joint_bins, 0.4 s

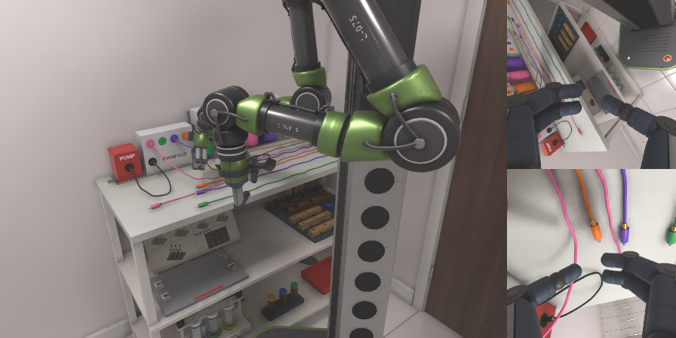R joints 17 -17 104 -22 -52 -120, 419 -327 76, 22 16 -96, -45 89 4, 22, tips 0 -20 130, 12 19 130, -12 19 131. L joints -21 -42 140 0 -100 -79, 170 92 208, -14 -62 -77, 11 76 -64, 21, tips 0 20 130, 12 -18 131, -12 -18 131. Torso joints 816. Base. Camera 70 847 591, 11 -91 -40, -99 -10 -4

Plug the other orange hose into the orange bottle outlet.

137 124 117 156 156 82 45 128 128 128 128 128 128 128 128 128 128 128 128 128 128 128 43 128 128 128 128 128 128 128 128 128 128 128 128 128
